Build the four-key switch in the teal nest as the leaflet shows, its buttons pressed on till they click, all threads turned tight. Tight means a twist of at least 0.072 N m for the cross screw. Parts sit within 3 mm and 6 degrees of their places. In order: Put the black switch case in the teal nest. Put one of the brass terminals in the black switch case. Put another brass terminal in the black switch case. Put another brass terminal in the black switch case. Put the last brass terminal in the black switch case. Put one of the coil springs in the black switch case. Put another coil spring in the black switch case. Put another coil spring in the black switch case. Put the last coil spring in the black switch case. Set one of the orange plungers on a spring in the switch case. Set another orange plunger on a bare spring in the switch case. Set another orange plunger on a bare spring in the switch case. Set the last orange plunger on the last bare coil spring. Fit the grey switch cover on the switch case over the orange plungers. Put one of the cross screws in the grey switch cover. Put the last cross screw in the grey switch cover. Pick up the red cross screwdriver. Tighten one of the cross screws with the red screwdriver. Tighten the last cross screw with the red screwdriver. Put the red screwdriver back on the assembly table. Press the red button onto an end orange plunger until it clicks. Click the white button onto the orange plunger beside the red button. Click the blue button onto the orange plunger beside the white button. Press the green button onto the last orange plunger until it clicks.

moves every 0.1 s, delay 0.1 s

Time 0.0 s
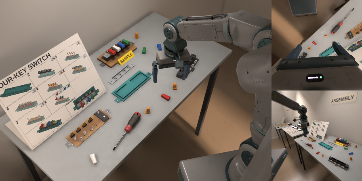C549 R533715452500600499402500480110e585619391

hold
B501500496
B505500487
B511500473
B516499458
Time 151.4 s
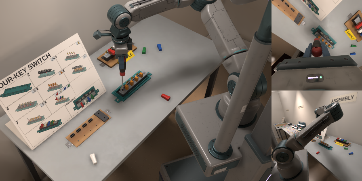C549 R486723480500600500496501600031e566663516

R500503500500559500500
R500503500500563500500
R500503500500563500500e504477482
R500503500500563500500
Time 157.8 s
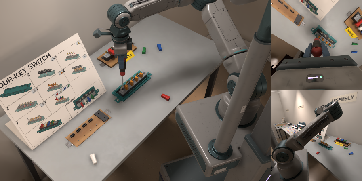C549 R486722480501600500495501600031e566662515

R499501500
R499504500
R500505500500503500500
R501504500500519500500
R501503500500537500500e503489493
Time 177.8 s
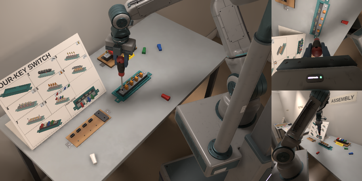C549 R486723480501600499597499477031e569642498

hold
hold
hold
R500501499
R500502500
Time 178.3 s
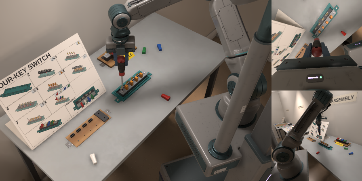C549 R486723480501600500600499504031e569644500

R500504500
R500505500500502500500
R500504500500517500500
R501502500500535500500
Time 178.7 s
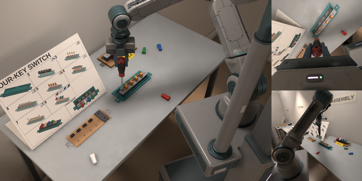C549 R486724480501600499600499503031e568644500

R501503500500549500500e501487483
R501503500500556500500
R501502500500559500500
R500502500500557499500
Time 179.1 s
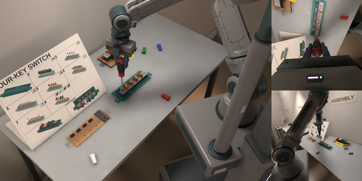C549 R486724480500600499584499446031e568639494

R500502500501544499500
R500500500500498500500
hold
hold
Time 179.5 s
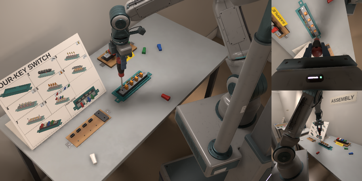C549 R486724480501600499550499413031e568635488

hold
hold
hold
R500501500500504500500
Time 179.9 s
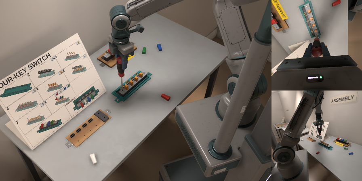C549 R486724480501600499558499418031e568636489

R500503500501509500500
R500503500501511500500
R500503501500511500500
R500503501500511500500
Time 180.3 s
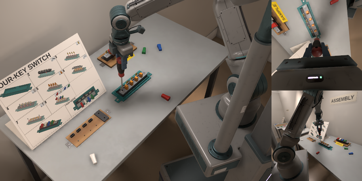C549 R486724480500600499550499413031e568635488

R500503501500510500500
hold
hold
hold
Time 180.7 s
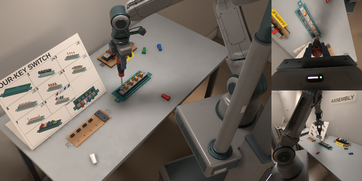C549 R486724480501600499540499408031e568635487

hold
R500503500501495500500
R500502501500491500500
R500496501500492500500
